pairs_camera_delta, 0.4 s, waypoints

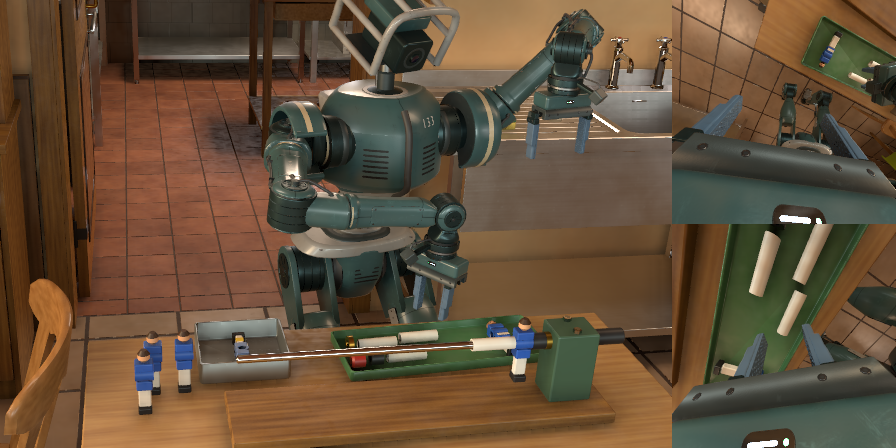R 189 167 1940, -11 91 40, -78 -33 54, 50. L 447 -151 1983, -5 92 39, -91 12 -39, 110. Base. Camera 984, 5 -92 -39

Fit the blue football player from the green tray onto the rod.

R: position x=+85 y=-8 z=+24 rotation rx=+1.6 ry=-27.4 rz=-13.9 | L: position x=+0 y=+0 z=+0 | base forward=+0 left=+0 turn_left=+0.0
